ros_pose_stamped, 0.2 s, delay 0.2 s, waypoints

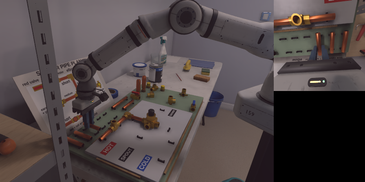R 649 -397 74, 0 -1 -100, 86 52 0, 14. Base. Camera 832 246 509, -49 -77 -40, -85 52 3
pose: {position: {x: 0.6488, y: -0.3973, z: 0.0744}, orientation: {x: 0.492, y: 0.871, z: -0.003, w: 0.002}}
gripper: {position: 0.0145}
base: {forward: 0.0000, left: 0.0000, turn_left: 0.000}

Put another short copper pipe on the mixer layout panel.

pose: {position: {x: 0.6148, y: -0.3781, z: 0.1082}, orientation: {x: 0.498, y: 0.867, z: -0.002, w: 0.000}}
gripper: {position: 0.0005}
base: {forward: 0.0010, left: 0.0000, turn_left: 0.000}
